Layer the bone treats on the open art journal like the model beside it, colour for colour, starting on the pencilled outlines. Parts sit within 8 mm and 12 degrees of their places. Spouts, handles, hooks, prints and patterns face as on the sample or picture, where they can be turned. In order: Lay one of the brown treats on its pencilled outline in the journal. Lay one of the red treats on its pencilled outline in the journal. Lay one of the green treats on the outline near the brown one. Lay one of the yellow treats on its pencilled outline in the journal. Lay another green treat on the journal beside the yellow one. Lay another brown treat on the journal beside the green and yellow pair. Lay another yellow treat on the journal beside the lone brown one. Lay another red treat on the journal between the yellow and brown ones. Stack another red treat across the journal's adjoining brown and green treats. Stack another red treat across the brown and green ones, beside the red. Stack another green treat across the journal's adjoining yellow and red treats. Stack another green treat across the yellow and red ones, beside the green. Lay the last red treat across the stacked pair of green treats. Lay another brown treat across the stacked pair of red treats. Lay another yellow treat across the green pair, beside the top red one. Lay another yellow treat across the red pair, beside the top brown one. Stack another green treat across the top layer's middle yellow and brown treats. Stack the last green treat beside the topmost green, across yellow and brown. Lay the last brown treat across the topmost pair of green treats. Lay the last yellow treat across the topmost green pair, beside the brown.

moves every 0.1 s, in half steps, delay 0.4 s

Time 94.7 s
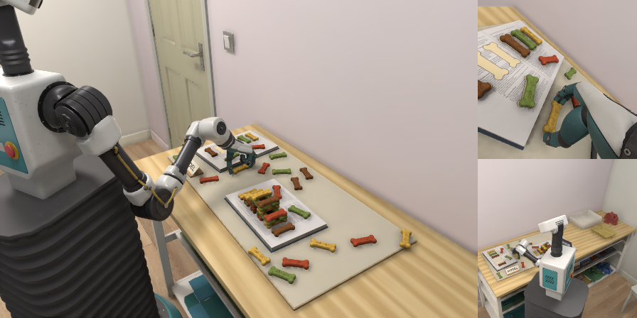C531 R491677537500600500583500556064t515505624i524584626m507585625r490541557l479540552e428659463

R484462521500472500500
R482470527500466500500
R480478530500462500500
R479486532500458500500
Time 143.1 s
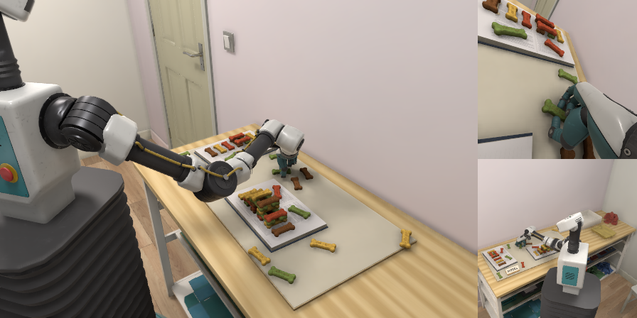C531 R529682530500600500500500600007t518531606i518563607m506544566r490540559l479540553e476633449

R426462559500480500500
R415466568500476500500
R409470573500474500500
R406476576500472500500
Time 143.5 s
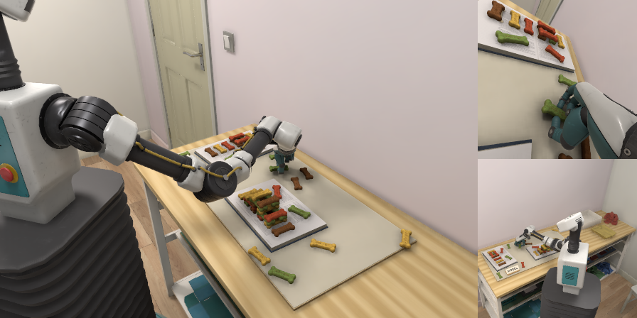C531 R526679533500600500496500600007t517531606i518562607m506545565r490542558l478541552e475633450

R405478578500472500500
R405482578500472500500
R405484575500472500500
R405488575500472500500
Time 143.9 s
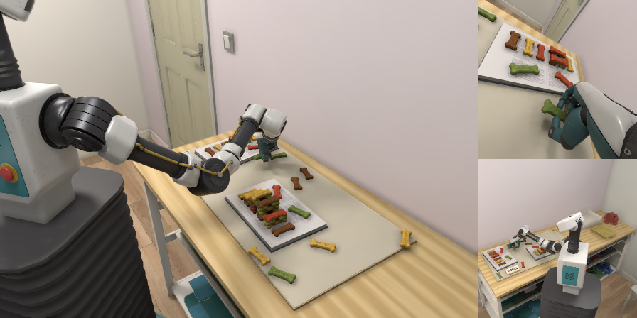C531 R511673546500600500481500598007t517531606i518562607m506545565r490542558l478541552e469636460

R406492573500472500500
R415496568500476500500
R426496559500480500500
R445496542500484500500
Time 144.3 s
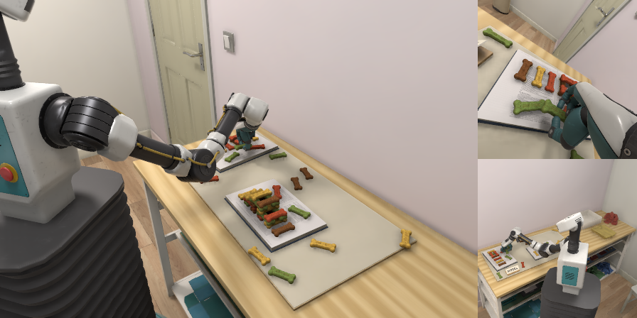C531 R493670561500600500463500593007t517531606i518562607m506545565r490542558l478541552e459635476

R464496526501490499500
R483498512501496499500
hold
hold
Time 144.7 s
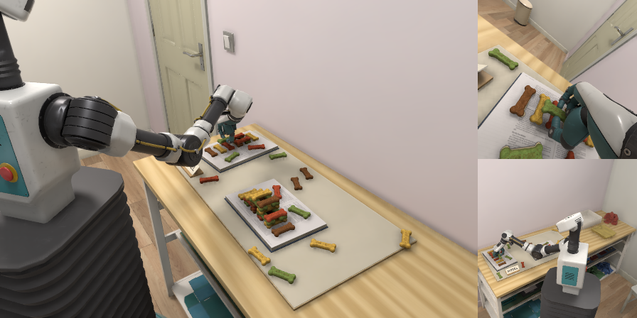C531 R476669575500600500448500585007t517531606i518562607m506545565r490542558l478541552e449629489

hold
R499506499
R499514499
R499522499
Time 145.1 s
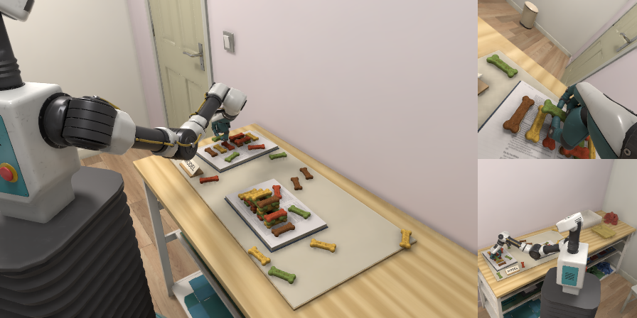C531 R472669578500600500444500583007t517531606i518562607m506545565r490542558l478541552e446627493

R499522499
R497516500
R497510500
hold
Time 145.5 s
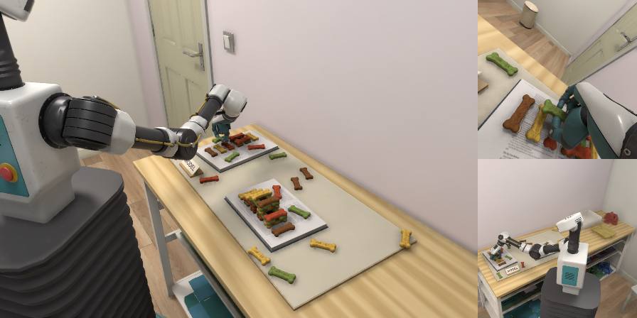C531 R472672578500600500444500583007t517531606i518562607m506545565r490542558l478541552e446627493

hold
hold
R497494497t500502500i500497499
R497494497501498501500t500501500i500499500
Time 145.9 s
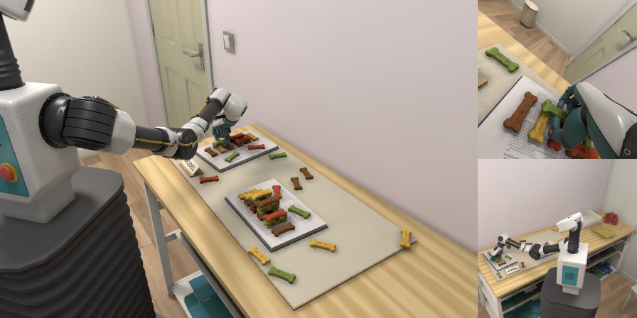C531 R472675579500600500444500583007t517531606i518562607m506545565r490542558l478541552e446627493

R497494497t500499500i500501500
R499494499500500500500t500496501i500503500
R499490499t500495501i500504500
R497486497t500496500
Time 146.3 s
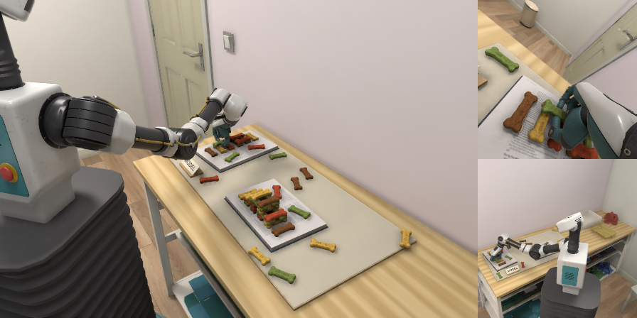C531 R472675579500600500444500583007t517531606i518562607m506545565r490542558l478541552e446627493

R490478496m500499504r500499503l500500502
R480470492m500500506r501497503
R459466488i499501500m500500506r500499506l500498505
R439468482500502500500m500500505
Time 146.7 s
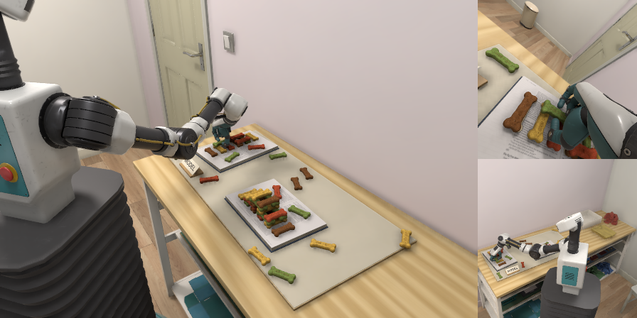C531 R472674579500600500444500583013t517527607i518566608m506545565r490542558l478541552e446627493

R415478476m500499504l500500503
R401486470500504500500r500500502l501500502
R389498468r500500502
R389504468499504501500
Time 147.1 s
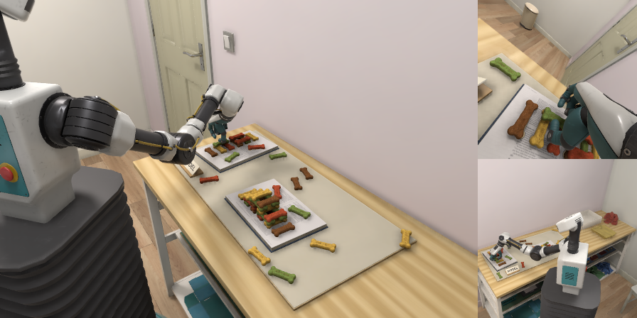C531 R467670577500600500444500583015t517526607i517568608m506544571r490540562l478540556e445630491

R401508470l500500501
R416510477
R440508484500502500500
R462506488
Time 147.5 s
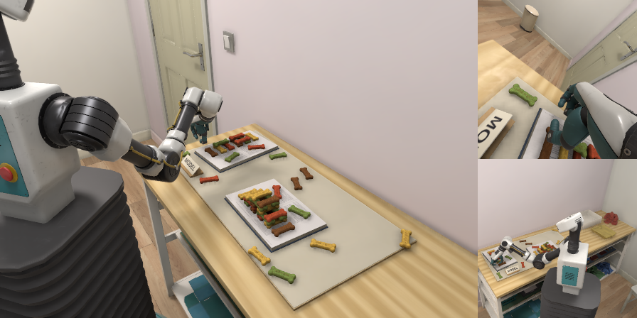C531 R448668572500600501446499584015t517526607i517568608m506543574r490540565l479539559e433641486

R482502493
hold
hold
hold
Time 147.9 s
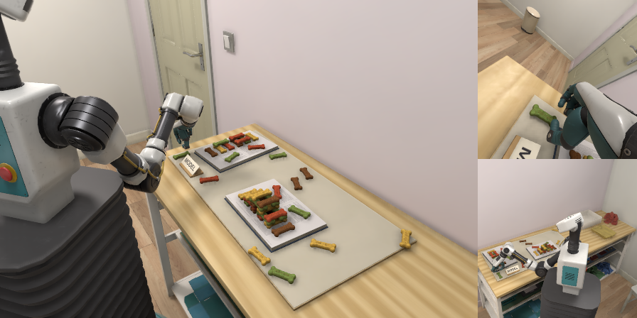C531 R434670568500600500447499585015t517526607i517568608m506543574r490540566l478539560e418647482

hold
R497508500
R497522500499500499500
R497536500
R497542500
R497540500
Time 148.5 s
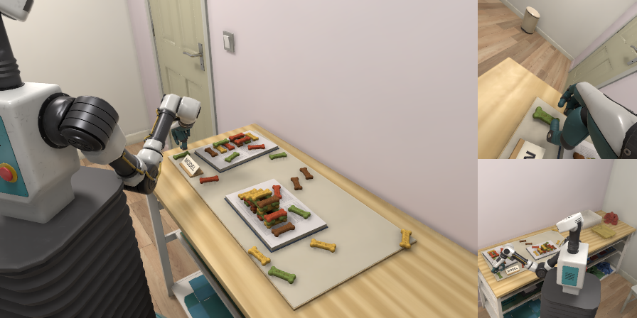C531 R432671567499600500447499585015t517526607i517568608m506543574r490540566l478539560e416648481

R497532500
R499520499
R499512499
R499506499
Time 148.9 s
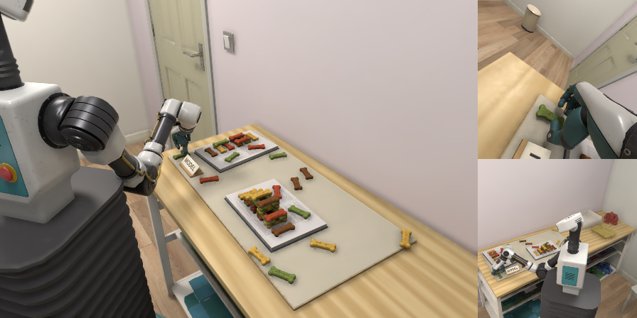C531 R432677568500600499447500585015t517526607i517568608m506543574r490540566l478539560e416649480

hold
hold
Rt500505500i500496501
hold
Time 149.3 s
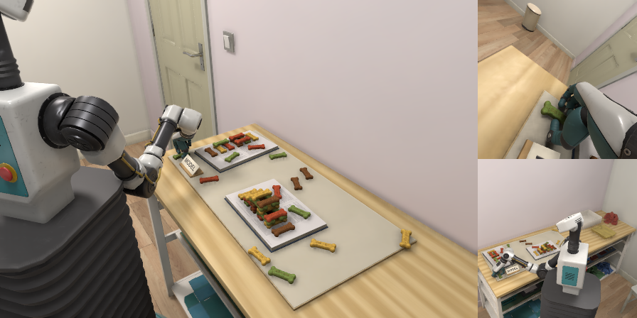C531 R432682568500600500447500585015t517526607i517568607m506543574r490540566l478539560e416650479

hold
Ri500495500
Rt500502500
Rt500498500i501495500
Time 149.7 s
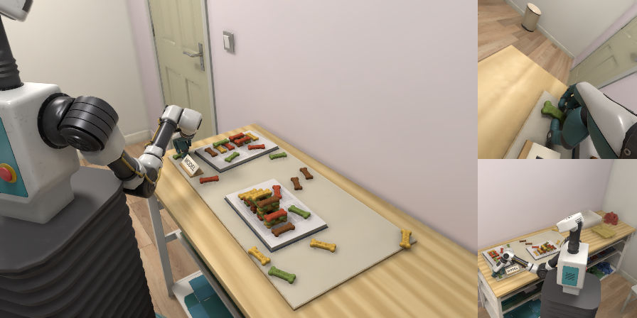C531 R432682568500600500447500585013t517527606i517567607m506543574r490540566l478539560e416649479

Ri500500501
Rt500500499i500498499m500500499r500500499l500500499
Rt500503499i500497499m500500497r500500497l501500497
hold
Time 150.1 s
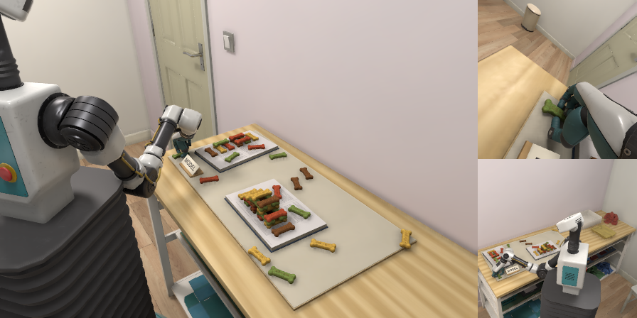C531 R432682568500600500447500585008t518531606i518564607m506543574r490540566l478539560e416649479

Rm500500497r500500497l501501497
Rm500500497r500500497l500500498
Ri500496500m500500497l500500498
Rt500502500m500500497r500500497l500500498
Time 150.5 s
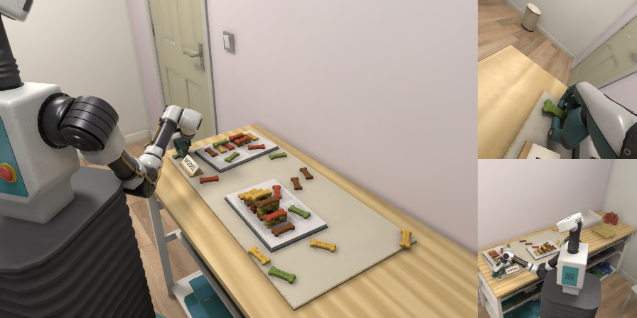C531 R432682568500600500447500585008t517530606i518564607m506543572r490540564l479539558e416649479

Rm500500497l500501498
R499502496i501496499r500501498
R499498496t501503499m500501498l500501499
R499494496497500497500r500501499l500501499
